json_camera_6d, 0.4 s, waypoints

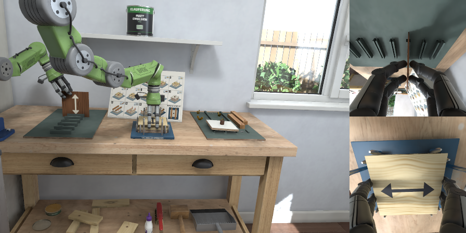R -108 25 1353, -5 96 28, -9 -29 95, 126, tips 18 -76 144, 18 76 145, -18 77 145, -18 -77 145. L -570 -119 1453, 48 83 29, -10 -27 96, 4, tips 19 11 146, 18 -9 147, -18 -10 147, -18 9 147. Base. Camera 1323, 6 -96 -27
{"right": {"position": [-0.108, 0.025, 1.353], "rotation": [-0.995, -0.021, -0.103, -0.092, -0.288, 0.953], "gripper": 0.126, "thumb": [0.018, -0.076, 0.144], "index": [0.018, 0.076, 0.145], "middle": [-0.018, 0.077, 0.145], "ring": [-0.018, -0.077, 0.145]}, "left": {"position": [-0.570, -0.119, 1.453], "rotation": [-0.874, 0.483, 0.046, -0.101, -0.274, 0.956], "gripper": 0.004, "thumb": [0.019, 0.011, 0.146], "index": [0.018, -0.009, 0.147], "middle": [-0.018, -0.010, 0.147], "ring": [-0.018, 0.009, 0.147]}, "base": [0.000, 0.000, 0.000]}

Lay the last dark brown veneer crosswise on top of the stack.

{"right": {"position": [-0.109, 0.034, 1.355], "rotation": [-0.994, -0.016, -0.111, -0.102, -0.288, 0.952], "gripper": 0.122, "thumb": [0.018, -0.067, 0.147], "index": [0.018, 0.061, 0.150], "middle": [-0.018, 0.064, 0.149], "ring": [-0.018, -0.061, 0.150]}, "left": {"position": [-0.570, -0.119, 1.453], "rotation": [-0.874, 0.482, 0.054, -0.093, -0.276, 0.957], "gripper": 0.000, "thumb": [0.018, 0.003, 0.144], "index": [0.018, 0.003, 0.142], "middle": [-0.018, 0.002, 0.142], "ring": [-0.018, -0.003, 0.142]}, "base": [0.000, 0.001, 0.000]}
